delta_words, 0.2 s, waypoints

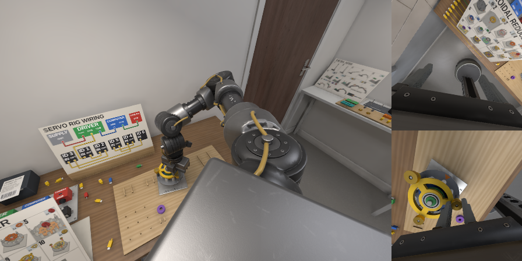R -84 628 400, 0 100 0, 90 0 -43, 24. L -588 312 -159, 0 100 0, 50 0 87, 110. Base. Head -60 42. Camera 756, 0 67 74, 100 0 0

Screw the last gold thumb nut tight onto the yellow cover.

R near 1 cw 32 close 11 L near 1 tipaway 0
